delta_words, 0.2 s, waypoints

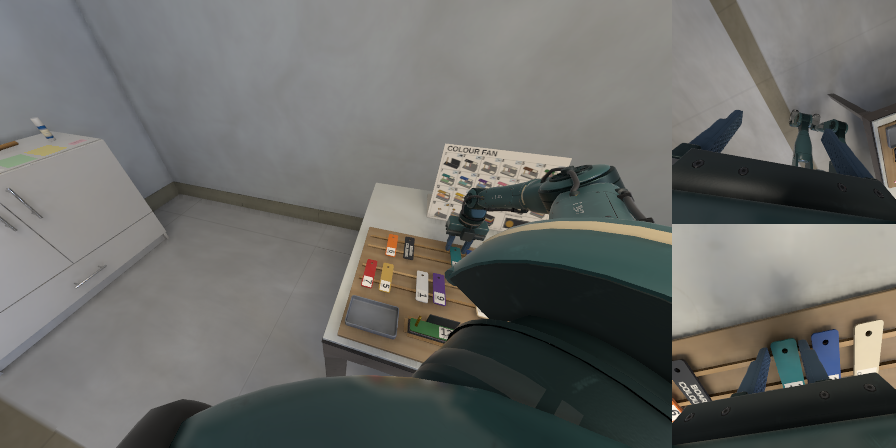R 419 581 533, 1 100 -1, 95 -1 -30, 41. L -493 212 33, 0 100 0, 82 0 57, 110. Base. Head -35 41. Camera 612, 0 66 75, 100 0 0

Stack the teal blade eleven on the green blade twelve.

R right 0 tipaway 0 close 10 L right 0 B500500500 E503499
